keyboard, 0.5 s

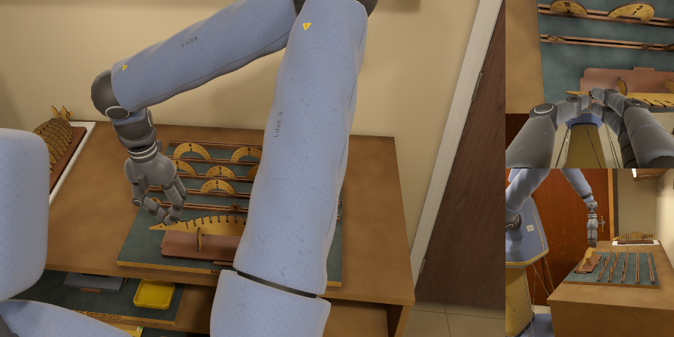R -235 792 779, 9 100 0, 98 -9 -16, 0, tips 0 -11 176, 15 11 178, -15 11 178. Base. Camera 905, -2 65 76, 100 4 0

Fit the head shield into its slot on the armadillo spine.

> r18 z7 thumb 0 -5 0 index 0 4 0 middle 0 5 0
